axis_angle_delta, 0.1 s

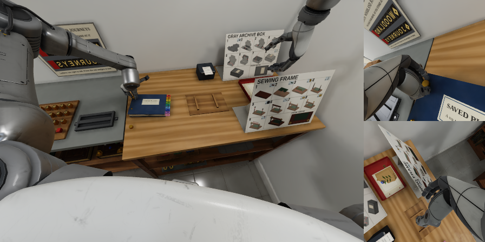R 666 -275 1236, 54 36 -76, -53 -55 -64, 60, tips 12 13 134, 25 88 135, 7 89 136, -11 89 131. L 625 406 932, 0 1 -100, -54 -84 -1, 16, tips 16 -35 134, 26 -67 135, 6 -67 135, -11 -47 61. Base. Head 9 57. Camera 125 11 1512, 53 9 -84, 16 -99 0

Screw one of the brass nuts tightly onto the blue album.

right position: 0.0 0.0 0.0; rotation: -0.97 -0.03 -0.23 0.1; gripper: 5.9; thumb: 0.0 0.0 0.0; index: 0.0 0.0 0.0; middle: 0.0 0.0 0.0; ring: 0.0 0.0 0.0
left position: -0.2 0.0 -0.2; rotation: 0.00 0.00 -1.00 26.0; gripper: 0.1; thumb: -0.1 -0.2 -0.1; index: -0.1 0.3 -0.1; middle: 0.0 0.4 -0.1; ring: 0.0 0.1 0.2
base: 0.0 0.0 0.0
